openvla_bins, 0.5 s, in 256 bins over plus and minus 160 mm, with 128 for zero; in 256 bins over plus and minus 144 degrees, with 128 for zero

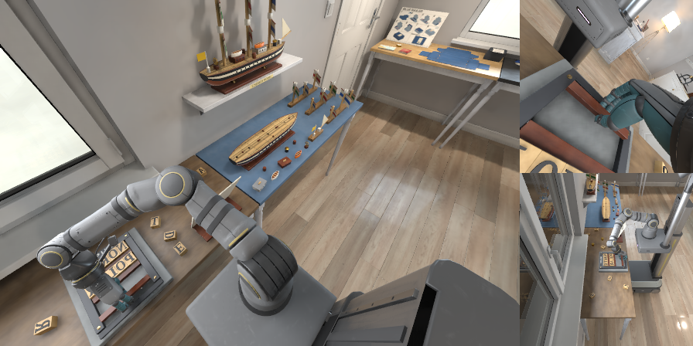R -381 352 559, -4 66 75, 73 54 -43, 11, tips 12 27 104, 18 50 105, 4 52 104. Base. Head -48 50. Camera 696, 0 -65 -76

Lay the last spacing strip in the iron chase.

129 132 130 130 129 127 43 126 114 132 128 138 131 128 133 130 128 128 128 128 128
